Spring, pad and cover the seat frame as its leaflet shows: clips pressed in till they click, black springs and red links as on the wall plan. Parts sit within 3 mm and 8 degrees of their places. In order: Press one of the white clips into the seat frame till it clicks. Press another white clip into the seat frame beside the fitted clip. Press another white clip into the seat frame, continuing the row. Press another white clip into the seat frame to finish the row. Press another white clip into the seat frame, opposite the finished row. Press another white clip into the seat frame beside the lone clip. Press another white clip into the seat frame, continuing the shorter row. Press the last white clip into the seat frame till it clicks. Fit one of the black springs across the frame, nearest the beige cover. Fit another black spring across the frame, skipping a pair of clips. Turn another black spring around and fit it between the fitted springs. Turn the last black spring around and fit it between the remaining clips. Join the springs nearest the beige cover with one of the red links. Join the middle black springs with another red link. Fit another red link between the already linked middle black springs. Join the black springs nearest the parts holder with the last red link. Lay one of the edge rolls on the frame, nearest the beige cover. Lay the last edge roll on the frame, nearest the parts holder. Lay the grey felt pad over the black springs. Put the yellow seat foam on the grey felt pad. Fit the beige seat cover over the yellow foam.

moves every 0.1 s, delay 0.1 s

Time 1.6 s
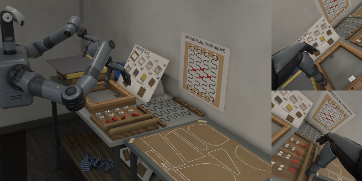C522 R477680721500600499592501539096t517487622i529606624m506607625r482607621e437662629 L438672820500600499408499462096t517513622i529394623m506393625r482393621e343672839

hold
R500498500 L500498500
R500494500e500494500 L500494500e500494500
R500487500e500487500 L500487500e500487500
R499481500e500481500 L500481500e500481500
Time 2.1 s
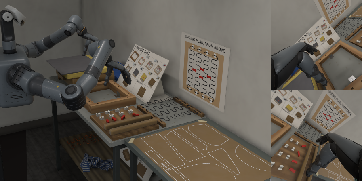C522 R477678721499600499592501539096t517487622i529606624m506607625r482607621e437661629 L438670820500600499408499462096t517513622i529394623m506393625r482393621e343671839

R499477500e500479500 L499477500e501479500
R499474500e501477501 L499474500e502477500
R500476500e501479501 L500476499e501478500
R500479500e500479500 L500479500e500479500
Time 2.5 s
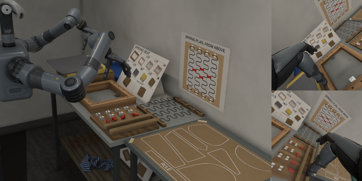C522 R477668721500600499592501539096t517487622i529606624m506607625r482607621e437652630 L438659820500600499408499462096t517513622i529394623m506393625r482393621e344662839

R500481500e500479499 L500480500e500480500
R500481500e500480500 L500481500e500481500
R500480500e500481500 L500480500e500480500
R500479500e500480500 L500480500e500480500
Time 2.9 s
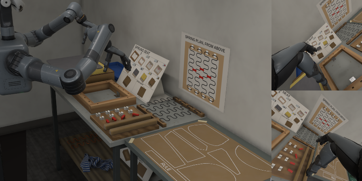C522 R477659721500600499592501539096t517487622i529606624m506607625r482607621e437643630 L438651820500600499408499462096t517513622i529394624m506393625r482393621e344653839

R500480500e500480500 L500480500e499480500
R500480500e500480500 L500480500e499479500
R499479500e500479500 L500478499e500479500
R499479500e500479499 L499479500e500479500
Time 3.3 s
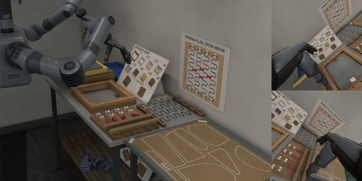C522 R477650721500600499592501539096t517487622i529606624m506607625r482607621e437635630 L438642820500600499408499462096t517513622i529394623m506393625r482393621e344644839

R500481500e500480499 L499481500e499481500
R500481500e500481500 L500481500e500481500
R500482500e500481500 L500481500e500481500
R500485500e499483499 L500485500e498483500
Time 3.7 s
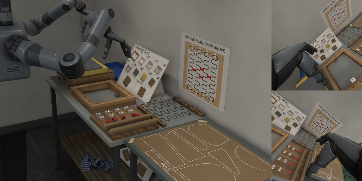C522 R477642721500600499592501539096t517487622i529606624m506607625r482607621e437626630 L438633820500600499408499462096t517513622i529394623m506393625r482393621e344635839

R500491500e499488499 L500492500e497488500
hold
L500500500
hold
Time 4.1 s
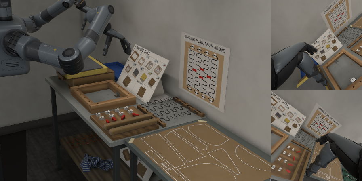C522 R477639721500600499592501539096t517487622i529606623m506607625r482607621e437621629 L438630820500600499408499462096t517513622i529394623m506393625r482393621e343630839

hold
hold
B500500502
B500500509
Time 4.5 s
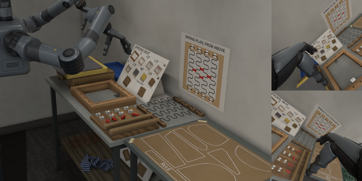C522 R477639721500600499592501539096t517487622i529606623m506607625r482607621e437621629 L438630820500600499408499462096t517513622i529394623m506393625r482393621e343630839

B500500519
L499500501 B500500531
B500500542
L498500502 B500500551
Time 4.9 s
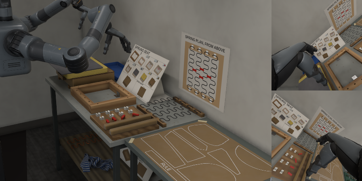C522 R476639730499600499590501544096t517487622i529606623m506607625r482607621e440621634 L431630826500600499410499456096t517513622i529394623m506393625r482393621e337630840

R499499502 B500500558
B500500565
R499500501 L499499500 B500500571
B500500575
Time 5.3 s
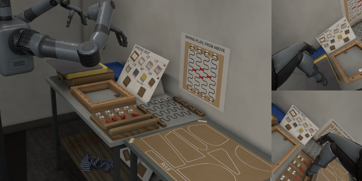C522 R470638755500600499580501560096t517487622i529606623m506607625r482607621e452621654 L408630842500600499420499440096t517513622i529394623m506393625r482393621e314630838

B500500579
B500500581
B500500581
B500500579
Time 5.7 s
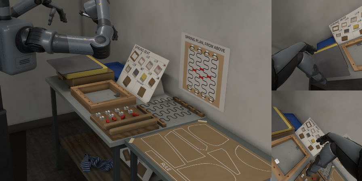C522 R455639786500600499564501577096t517487622i529606623m506607625r482607621e462621683 L375630856500600499436499423096t517513622i529394623m506393625r482393621e285630830

B500500576
B500500573
B500500567
B500500560
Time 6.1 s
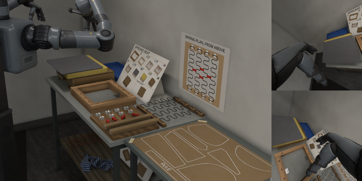C522 R435639812500600499545501589096t517487622i529606623m506607625r482607621e464621713 L341630861500600499455499411096t517513622i529394623m506393625r482393621e259630816

B500500552
R501500499 B500500542
B500500533
R502500499 L502500500 B500500522
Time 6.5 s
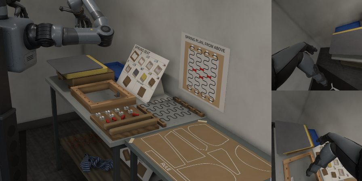C522 R419639825500600499531501595096t517487622i529606623m506607625r482607621e462621734 L318630860501600499468499405096t517513622i529394623m506393625r482393621e243630803

R502500499 L502500500 B500500511
R502500499 L503499500 B504500503
B514500500
B528500499
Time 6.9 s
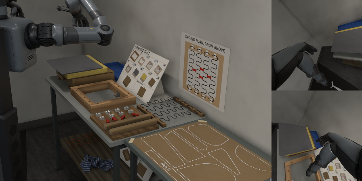C522 R416638828500600499528500596096t517487622i529606623m506607625r482607621e461621739 L314630860501600499471500404096t517513622i529394623m506393625r482393621e239630799

L501503505 B541500499
B551500499
B554500500
B552500500
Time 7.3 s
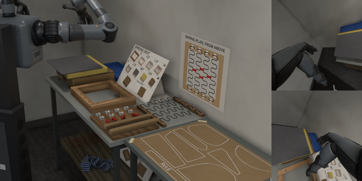C522 R422639847500600499528501596096t517487622i529606623m506607625r482607621e466621755 L320630879501600499471499404096t517513622i529394623m506393625r482393621e244630815

B545500500
B534500500
B519500500
B506500497
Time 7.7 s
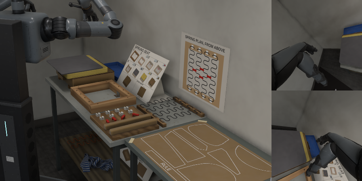C522 R427639864500600499528501596096t517487622i529606623m506607625r482607621e472621773 L326631897500600499471499404096t517513622i529394623m506393625r482393621e250630834

B500500489
R499497495 B499500477
B500500464
R504501501 L504501502 B500500452
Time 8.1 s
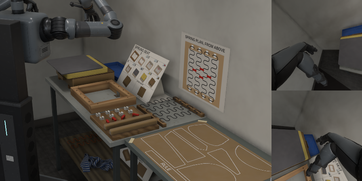C522 R431638859501600499533500595096t517487622i529606623m506607625r482607621e473621771 L331630896501600499467500406096t517513622i529394623m506393625r482393621e253630838

R504502501 B500500442
B500500434
R500499497 B500500429
L500499497 B500500425
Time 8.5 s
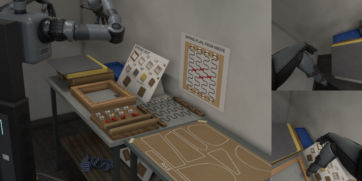C522 R451639843500600499549501587096t517487622i529606623m506607625r482607621e475621749 L359630897500600499451499413096t517513622i529394623m506393625r482393621e269630852

B500500423
B500500422
B500500425
B500500430
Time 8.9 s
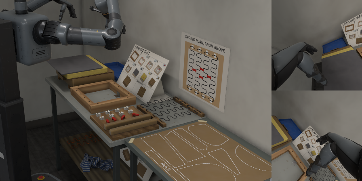C522 R470639816500600499567501574096t517487622i529606623m506607625r482607621e473621719 L393630889500600499432499426096t517513622i529394623m506393625r482393621e295630866

B500500436
L498499500 B500500444
B500500455
B500500466
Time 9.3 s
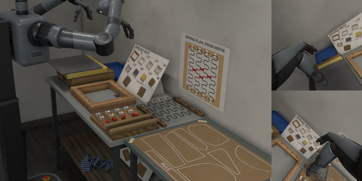C522 R481639791500600499580501560096t517487622i529606623m506607625r482607621e465621695 L419630878500600499420499440096t517513622i529394623m506393625r482393621e320630873

R499500502 L499500502 B500500479
L498500502 B500500491
R499499502
R499499502 L498500501
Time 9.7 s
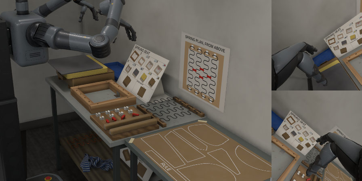C522 R483639784500600499583501556096t517487622i529606623m506607625r482607621e461621686 L426630874500600499417499444096t517513622i529394623m506393625r482393621e329630875

hold
hold
hold
hold
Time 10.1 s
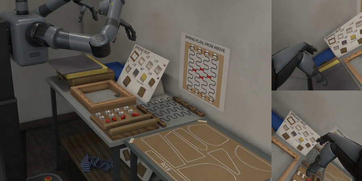C522 R483638785500600499583501556096t517487622i529606623m506607625r482607621e461621687 L425630874500600499417499444096t517513622i529394623m506393625r482393621e329630875

R498500501501500501500
R494501502503500503500e499500498
R489502503504501505500e498496494
R486502504506501507500e497495492
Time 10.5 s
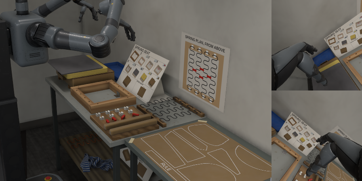C522 R481639785497600502583502556096t517487622i529606623m506607625r482607621e461621687 L425630874500600499417499444096t517513622i529394623m506393625r482393621e329630875

R481502505508502510500e497495491
R476504506510503513500e496496489
R472502507511504517500e495494487
R468500507512506520500e494492487
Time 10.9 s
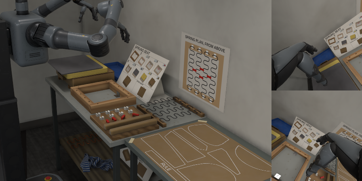C522 R472640788481597515584509553096t517487622i529606623m506607625r482607621e460619683 L425630874500600499417499444096t517513622i529394623m506393625r482393621e328630875

R464498507513508524500e493492485
R462494506514510528500e492491484
R462491506514513532500e490489483 Le500500500
R464487506513516536500e489489483
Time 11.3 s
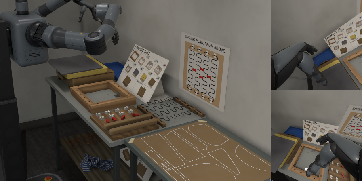C522 R455638792451579536583531546096t517487622i529606623m506607625r482607621e457615677 L425630874500600499417499444096t517513622i529394623m506393625r482393621e329630875

R468482506512519540500e488488482
R473478507511524545500e487487483
R481475508509528550500e487487484
R491473510508530554500e488488487
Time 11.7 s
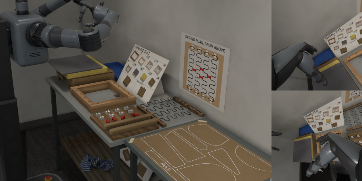C522 R441628796432533566563572529096t517487622i529606623m506607625r482607621e452609669 L425630874500600499417499444096t517513622i529394623m506393625r482393621e329630875

R502474510506533557500e490492490
R513476509504534558500e491493491
R524473509506534560500e492492493
R536464510510535561500
